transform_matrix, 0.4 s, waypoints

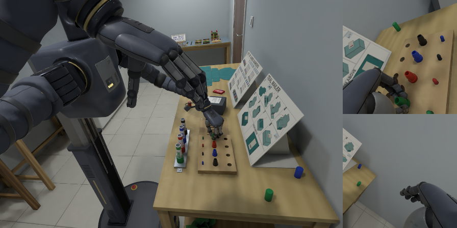R 410 -381 519, 0 0 -100, 100 0 0, 96, tips 15 -12 123, 21 106 124, 4 106 125, -13 107 122, -28 104 102. L 519 105 46, 0 0 -100, -68 73 0, 10, tips 15 -35 123, 24 -59 125, 6 -62 126, -10 -40 60, -21 -40 54. Base. Camera 475 -653 657, -17 84 -52, 98 12 -13
right matrix: 0.000 1.000 -0.001 0.410 1.000 0.000 0.000 -0.381 0.000 -0.001 -1.000 0.519; gripper: 0.096; thumb: 0.015 -0.012 0.123; index: 0.021 0.106 0.124; middle: 0.004 0.106 0.125; ring: -0.013 0.107 0.122; little: -0.028 0.104 0.102
left matrix: -0.730 -0.684 -0.004 0.519 -0.684 0.730 0.001 0.105 0.002 0.004 -1.000 0.046; gripper: 0.010; thumb: 0.015 -0.035 0.123; index: 0.024 -0.059 0.125; middle: 0.006 -0.062 0.126; ring: -0.010 -0.040 0.060; little: -0.021 -0.040 0.054
base: 0.000 0.000 0.000

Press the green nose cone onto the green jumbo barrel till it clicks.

right matrix: 0.000 1.000 0.000 0.410 1.000 0.000 0.000 -0.379 0.000 0.000 -1.000 0.519
left matrix: -0.729 -0.684 -0.005 0.506 -0.684 0.729 0.002 0.094 0.002 0.005 -1.000 0.097; gripper: 0.000; thumb: 0.016 -0.047 0.119; index: 0.022 -0.053 0.123; middle: 0.006 -0.053 0.121; ring: -0.010 -0.041 0.057; little: -0.021 -0.041 0.051
